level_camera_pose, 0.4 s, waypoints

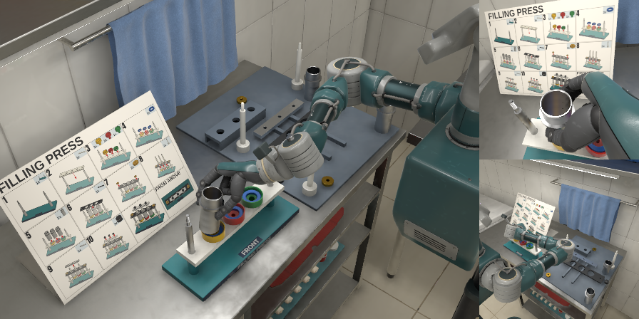R -70 865 781, -53 70 -48, -67 0 74, 36, tips 14 22 124, 23 72 125, 5 74 125, -10 43 56, -22 42 51. Base. Camera 1036, -1 68 73, 100 1 0
R483716445447570452433500574036t500500500i500500500m500500500r500500500l500500500 B500500500

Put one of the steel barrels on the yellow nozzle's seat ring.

R483717445455578457433503574021t504532489i498485496m500484495l501499501
